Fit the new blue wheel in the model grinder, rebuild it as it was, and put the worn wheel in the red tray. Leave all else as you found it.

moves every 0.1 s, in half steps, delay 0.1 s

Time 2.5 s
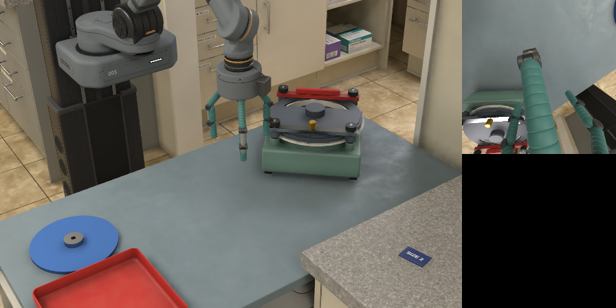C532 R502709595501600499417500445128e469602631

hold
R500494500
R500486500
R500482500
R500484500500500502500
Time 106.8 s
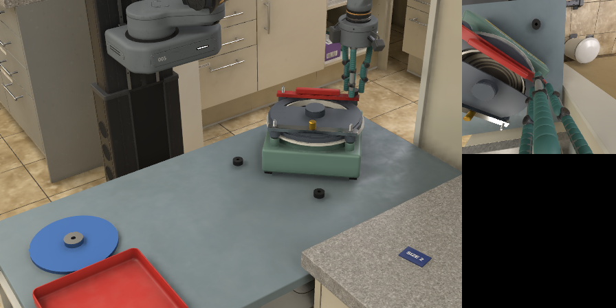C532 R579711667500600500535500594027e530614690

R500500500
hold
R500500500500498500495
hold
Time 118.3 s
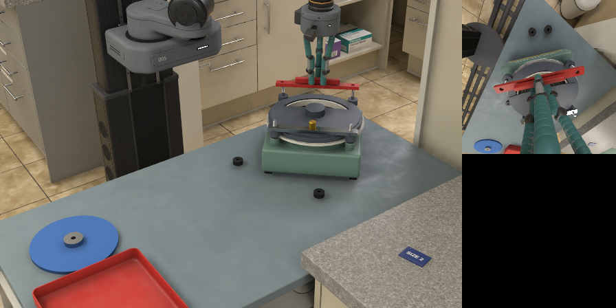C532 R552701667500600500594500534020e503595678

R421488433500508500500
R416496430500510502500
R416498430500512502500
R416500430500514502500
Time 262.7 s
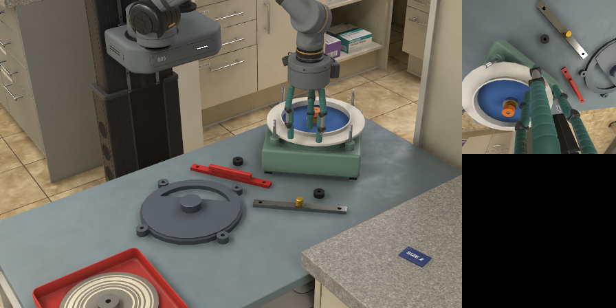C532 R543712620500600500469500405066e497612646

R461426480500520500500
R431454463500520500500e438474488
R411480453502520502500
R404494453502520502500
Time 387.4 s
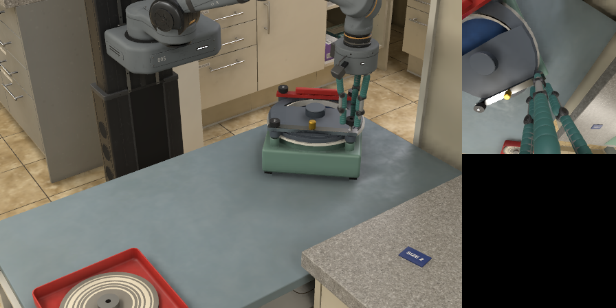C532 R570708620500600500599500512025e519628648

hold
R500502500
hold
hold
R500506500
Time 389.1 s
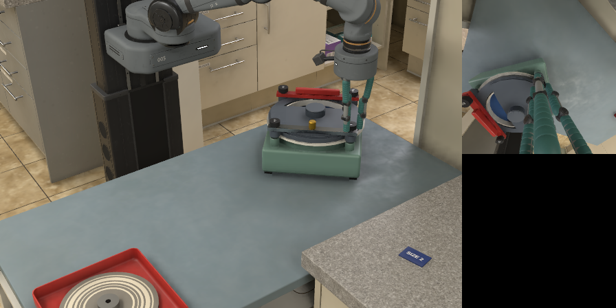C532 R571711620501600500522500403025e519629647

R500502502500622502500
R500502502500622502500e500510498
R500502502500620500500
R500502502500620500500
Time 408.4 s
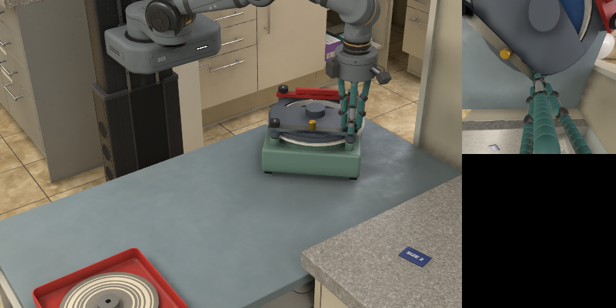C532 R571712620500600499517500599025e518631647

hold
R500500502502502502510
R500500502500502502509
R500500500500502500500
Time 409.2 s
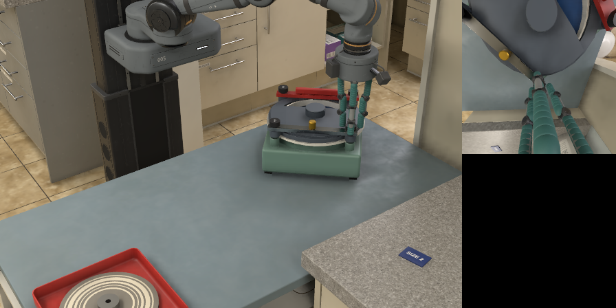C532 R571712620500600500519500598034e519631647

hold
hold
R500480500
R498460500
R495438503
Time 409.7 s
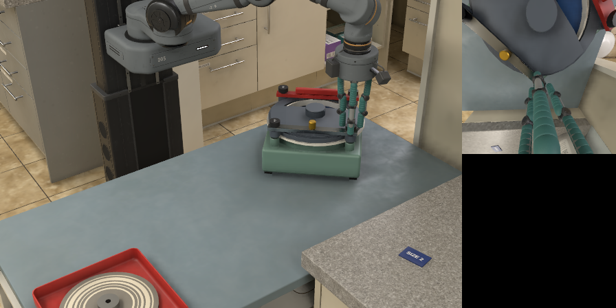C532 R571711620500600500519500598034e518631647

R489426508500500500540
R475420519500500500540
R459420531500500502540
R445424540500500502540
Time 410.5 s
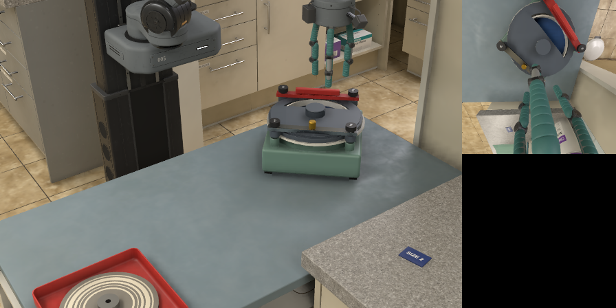C532 R554680633501600499519501598079e497604656

R459490531502500502540
R481498516502500502535
R495500505
hold
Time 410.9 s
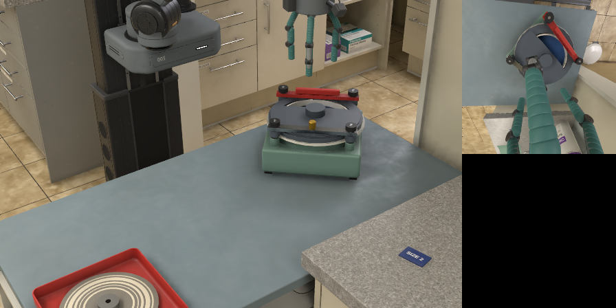C532 R546678638501600500519500598110e491602658

hold
hold
hold
hold
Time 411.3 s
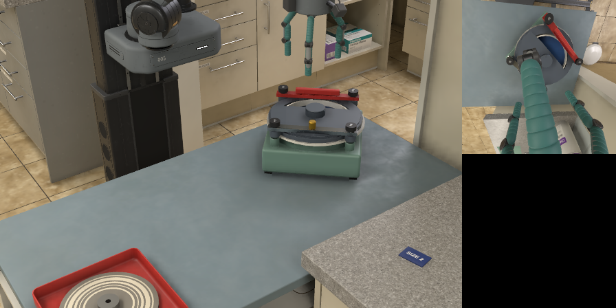C532 R546678638500600500519500598128e491602658

hold
hold
hold
hold
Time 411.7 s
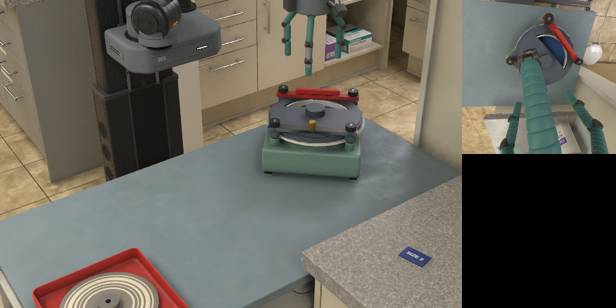C532 R546678638500600500519500598128e491602658

hold
hold
hold
hold
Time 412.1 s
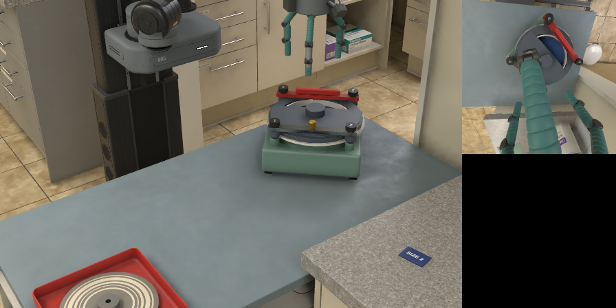C532 R546678638500600500519500598128e491602658

done
